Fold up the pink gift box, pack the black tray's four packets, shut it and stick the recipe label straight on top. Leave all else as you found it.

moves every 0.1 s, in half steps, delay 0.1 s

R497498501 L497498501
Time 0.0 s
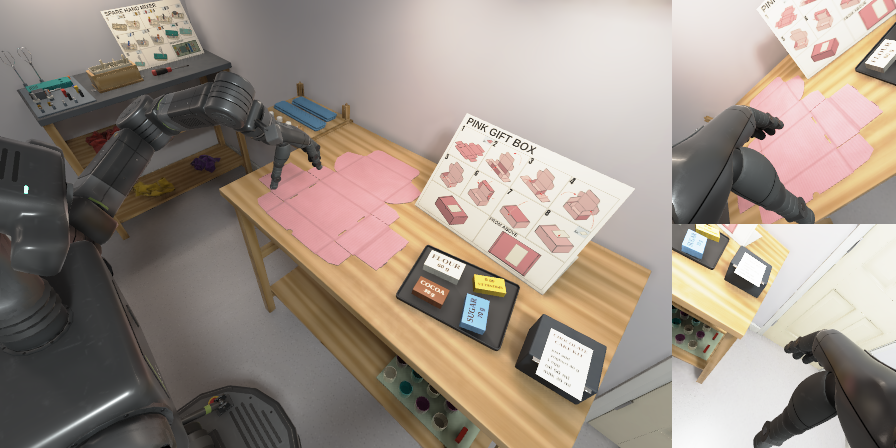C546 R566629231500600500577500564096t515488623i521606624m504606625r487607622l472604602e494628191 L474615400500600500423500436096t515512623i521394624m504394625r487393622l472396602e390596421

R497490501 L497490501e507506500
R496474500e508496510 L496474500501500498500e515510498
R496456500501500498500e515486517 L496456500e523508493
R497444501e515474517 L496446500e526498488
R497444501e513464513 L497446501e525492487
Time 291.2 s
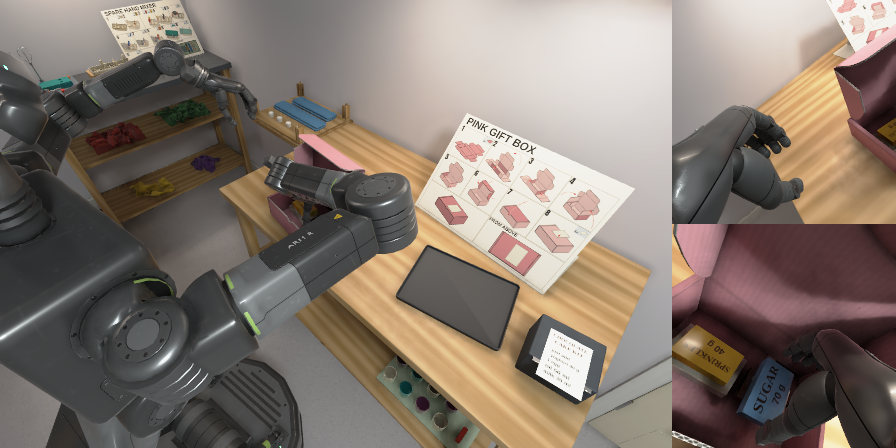C546 R486658415500600500578500563092t515493624i521600625m504601625r488601621l473599605e514583339 L429619470522597492414515451040t515481625i521426626m504426625r487425622l472424609e329598432

R446456443496476504500
R447482425493460505500
R477488425493446502500
R505490429494438500500e544490410
R517490431494434500500e544490399
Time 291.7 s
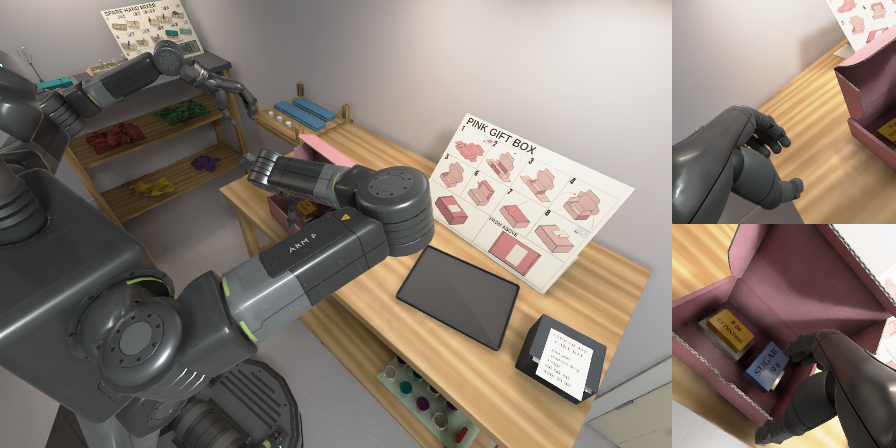C546 R477650401499600496556504583093t515493624i521601625m504601625r488601621l472599605e521579326 L429619470522597492414515451040t515481625i521426626m504426625r487425622l472424609e329598432

R515492433496434499500e538494396 L519486479499500499500
R517490434496434499500 L551460447497496497500e529482510
R520496442503436500500 L579446420496494499500e549470515
R532502459514438502500 L591436410496494499500e566462517
R538518467517440505500 L589446411494494500500e574468516
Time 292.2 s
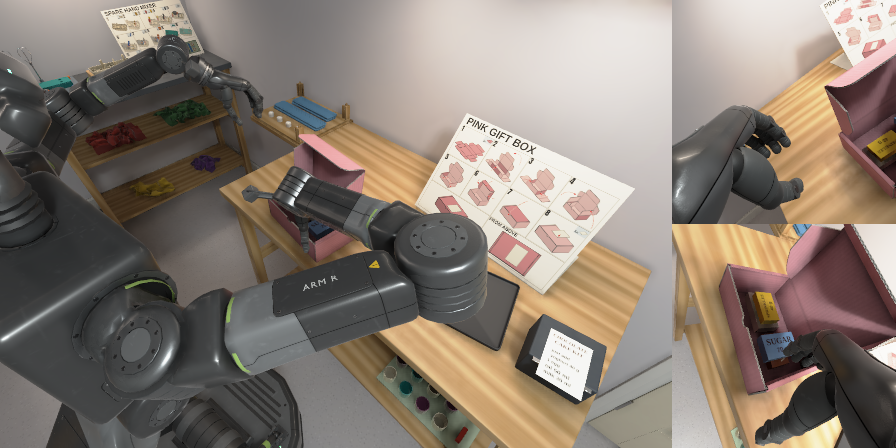C546 R482648386503600496503504600093t515493624i521601625m504601625r488601621l472599605e529580300 L439611460523597490415515449040t515481625i521426626m504426625r487425622l472424609e338594435

R540516477520444505500 L585442415494492497500
R537514480520446505500 L582452426494492497500
R533514482520450505500e503538435 L581476447496494499500
R532512483519454503500e501550449 L582496467496496502500
R525516488522460506500e500558459 L590510479496496502500
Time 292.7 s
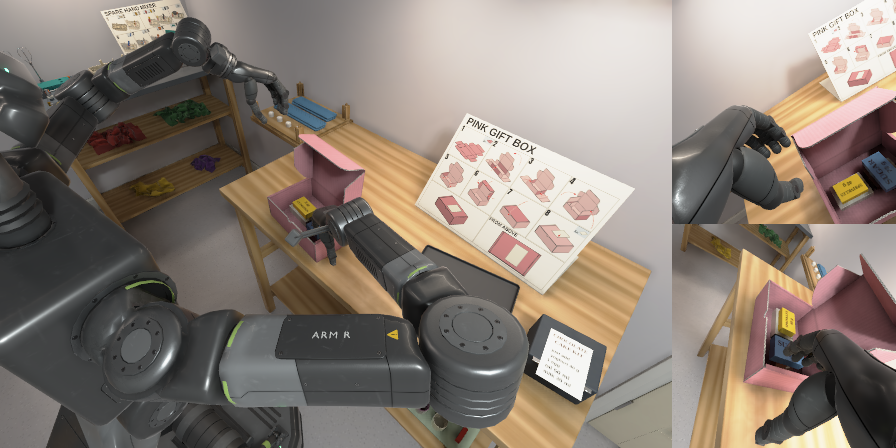C546 R491652381497599513458487590093t515493624i521601625m504601625r488601621l472599605e530589282 L461602442525596487419513443040t515481625i521426626m504426625r487425622l472424609e358588437

R518526492529470513500e497568456 L603516483496494502500
R510536495536478520500e492580458 L608526485496494504500
R504540496538488524500 L603524485497494503500
R499542499537496525500 L593522487497494503500
R496542502532500521500 L575518492
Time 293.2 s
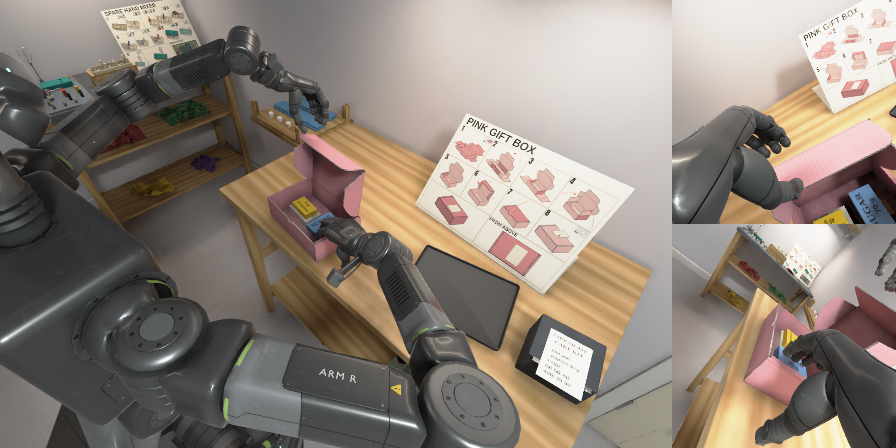C546 R494660380478591537446458573093t515493624i521601625m504601625r488601621l472599605e528607273 L487607438522596484421508439040t515481625i521426626m504426625r487425622l472423609e383587433

R494538503519500512500 L541510497499498499500
R493530502
hold
R494506497
R496504499499500499500 L497498500500500500500
